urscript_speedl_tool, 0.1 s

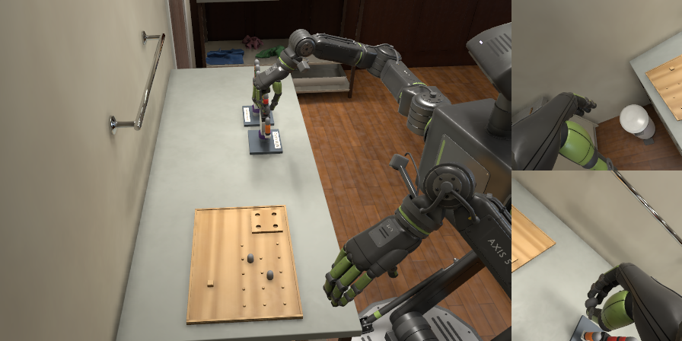R 28 706 1242, -1 100 1, -99 -1 -16, 8, tips 15 33 124, 24 57 125, 6 56 124, -10 43 56, -22 42 51. L 173 613 490, 0 100 0, 96 0 28, 96, tips 15 12 123, 21 -106 124, 4 -106 125, -13 -107 122, -28 -104 102. Base. Camera 949, -1 61 79, 100 1 0

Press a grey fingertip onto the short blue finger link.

speedl(in_tool([-0.223, -0.018, -0.062, -0.01, 0.03, 0.10]), a=5) # right
rq_move(255) # right
set_thumb([0.000, 0.021, -0.019]) # right
set_index([-0.001, -0.010, -0.010]) # right
set_middle([-0.006, -0.014, -0.003]) # right
set_ring([0.000, 0.000, 0.000]) # right
set_little([0.000, 0.000, 0.000]) # right
speedl(in_tool([0.000, 0.000, 0.000, 0.00, 0.00, 0.00]), a=5) # left
rq_move(0) # left
set_thumb([0.000, 0.000, 0.000]) # left
set_index([0.000, 0.000, 0.000]) # left
set_middle([0.000, 0.000, 0.000]) # left
set_ring([0.000, 0.000, 0.000]) # left
set_little([0.000, 0.000, 0.000]) # left
set_base([0.000, 0.000, 0.00])
